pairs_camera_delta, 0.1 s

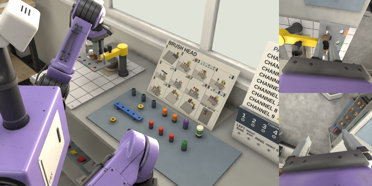R -6 283 726, 0 79 61, 3 -61 79, 94. L -198 -204 1499, 0 79 61, -74 41 -53, 18. Base. Camera 1001, 0 -79 -61

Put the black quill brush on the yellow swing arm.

R: position x=+0 y=+0 z=+0 | L: position x=+0 y=+5 z=+4 rotation rx=+0.1 ry=+0.0 rz=+0.0 grip=-18 | base forward=+0 left=+0 turn_left=+0.0
